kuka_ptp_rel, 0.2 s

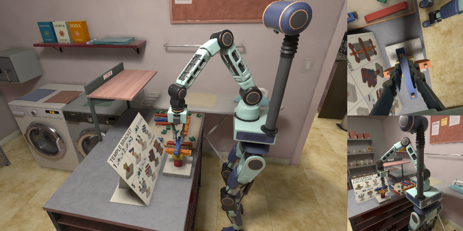R joints -12 28 35 106 -20 52 -37, 391 296 179, 0 0 -100, -100 -5 0, 19. Torso joints 430. Base. Camera 182 1160 844, 22 -84 -50, -97 -24 -3

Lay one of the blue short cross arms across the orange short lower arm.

PTP_REL {A1 0.10, A2 1.15, A3 -0.25, A4 0.20, A5 -0.09, A6 -1.08, A7 -0.20}
GRIP(10.0)
